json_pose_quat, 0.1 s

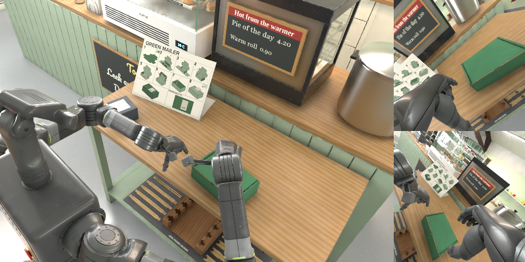R 449 -222 1134, 21 15 -97, 79 56 26, 62, tips 15 8 124, 21 85 125, 4 85 125, -13 85 122, -27 88 109. L 470 0 946, 5 0 -100, -100 0 -5, 72, tips 15 12 123, 15 -106 124, 6 -44 74, -10 -40 66, -21 -39 60. Base. Camera -92 -588 1896, 54 47 -70, 69 -72 5
{"right": {"position": [0.449, -0.222, 1.134], "rotation": [0.062, 0.455, 0.881, 0.116], "gripper": 0.062, "thumb": [0.015, 0.008, 0.124], "index": [0.021, 0.085, 0.125], "middle": [0.004, 0.085, 0.125], "ring": [-0.013, 0.085, 0.122], "little": [-0.027, 0.088, 0.109]}, "left": {"position": [0.470, 0.000, 0.946], "rotation": [0.018, -0.707, 0.707, -0.019], "gripper": 0.072, "thumb": [0.015, 0.012, 0.123], "index": [0.015, -0.106, 0.124], "middle": [0.006, -0.044, 0.074], "ring": [-0.010, -0.040, 0.066], "little": [-0.021, -0.039, 0.060]}, "base": [0.000, 0.000, 0.000]}

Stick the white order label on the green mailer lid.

{"right": {"position": [0.450, -0.224, 1.133], "rotation": [0.061, 0.455, 0.881, 0.116], "index": [0.021, 0.084, 0.125], "little": [-0.027, 0.087, 0.109]}, "left": {"position": [0.471, -0.002, 0.946], "rotation": [0.019, -0.706, 0.707, -0.018], "thumb": [0.015, 0.013, 0.123], "index": [0.015, -0.105, 0.124], "ring": [-0.010, -0.041, 0.066]}, "base": [-0.022, 0.052, 0.024]}
